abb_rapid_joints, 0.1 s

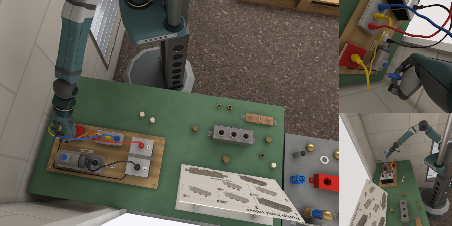R joints -54 40 88 6 -82, 499 545 197, 78 6 -62, -34 87 -35, 1, tips 17 34 106, 19 54 109, 6 45 63. Torso joints 700. Base. Camera 127 849 1174, -7 -29 -96, -97 23 1
MoveAbsJ [-53.7,40.2,88.3,6.4,-82.3], vmax, fine, tool0;
g_MoveTo 0.8;
Set_thumb [16.8,34.0,106.3];
Set_index [18.8,54.4,108.6];
Set_middle [6.5,45.1,62.6];
Set_torso [699.7];
Set_base [0.0,0.0,0.0];

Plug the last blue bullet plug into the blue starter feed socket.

MoveAbsJ [-54.4,47.3,84.8,-7.5,-73.8], vmax, fine, tool0;
g_MoveTo 0.0;
Set_thumb [20.7,54.7,93.5];
Set_index [23.9,31.8,91.8];
